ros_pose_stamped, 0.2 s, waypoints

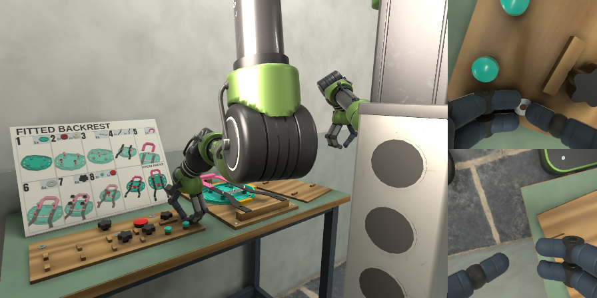R 307 -425 159, 0 0 -100, 15 99 0, 23, tips 0 -20 129, 12 20 131, -12 20 131. L 381 171 8, 6 2 -100, 93 35 6, 4, tips 0 11 129, 12 -10 130, -12 -9 130. Base. Camera -286 511 355, 81 -56 -19, -57 -82 0
right_pose: {position: {x: 0.3067, y: -0.4254, z: 0.1594}, orientation: {x: 0.074, y: 0.997, z: -0.002, w: 0.001}}
right_gripper: {position: 0.0235}
right_thumb: {thumb_x: 0.0000, thumb_y: -0.0204, thumb_z: 0.1291}
right_index: {index_x: 0.0115, index_y: 0.0201, index_z: 0.1309}
right_middle: {middle_x: -0.0115, middle_y: 0.0201, middle_z: 0.1308}
left_pose: {position: {x: 0.3811, y: 0.1713, z: 0.0078}, orientation: {x: 0.569, y: 0.821, z: 0.026, w: 0.018}}
left_gripper: {position: 0.0039}
left_thumb: {thumb_x: 0.0000, thumb_y: 0.0114, thumb_z: 0.1290}
left_index: {index_x: 0.0115, index_y: -0.0099, index_z: 0.1301}
left_middle: {middle_x: -0.0115, middle_y: -0.0094, middle_z: 0.1303}
base: {forward: 0.0000, left: 0.0000, turn_left: 0.000}

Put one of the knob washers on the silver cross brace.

right_pose: {position: {x: 0.3066, y: -0.4253, z: 0.1596}, orientation: {x: 0.074, y: 0.997, z: -0.002, w: 0.001}}
right_gripper: {position: 0.0231}
right_thumb: {thumb_x: 0.0000, thumb_y: -0.0203, thumb_z: 0.1290}
right_index: {index_x: 0.0115, index_y: 0.0194, index_z: 0.1309}
right_middle: {middle_x: -0.0115, middle_y: 0.0194, middle_z: 0.1308}
left_pose: {position: {x: 0.3799, y: 0.1714, z: 0.0094}, orientation: {x: 0.570, y: 0.821, z: 0.025, w: 0.018}}
left_gripper: {position: 0.0005}
left_thumb: {thumb_x: 0.0000, thumb_y: 0.0054, thumb_z: 0.1260}
left_index: {index_x: 0.0115, index_y: -0.0063, index_z: 0.1287}
left_middle: {middle_x: -0.0115, middle_y: -0.0064, middle_z: 0.1286}
base: {forward: 0.0000, left: 0.0001, turn_left: 0.000}
